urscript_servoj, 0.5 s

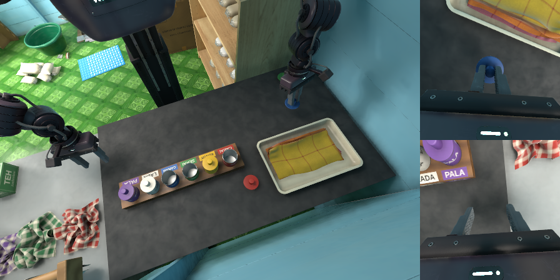R joints 60 87 -104 131 -45 -36 128, 291 -311 112, 20 -3 -98, -14 -99 0, 60. L joints 50 89 -88 111 -41 -20 115, 368 425 102, 24 5 -97, 19 -98 0, 17. Torso joints 815. Base. Camera 654 14 693, -41 10 -91, 40 91 -8
servoj([1.0531, 1.5219, -1.8099, 2.2863, -0.7813, -0.6235, 2.2296]) # right
rq_move(117) # right
servoj([0.8760, 1.5579, -1.5289, 1.9421, -0.7222, -0.3424, 2.0069]) # left
rq_move(217) # left
set_torso([0.815])
set_base([0.000, 0.000, 0.0000])

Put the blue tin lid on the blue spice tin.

servoj([0.8809, 1.4386, -1.4827, 2.0901, -0.8374, -0.4903, 2.0661]) # left
rq_move(239) # left
set_base([0.000, 0.000, 0.0002])
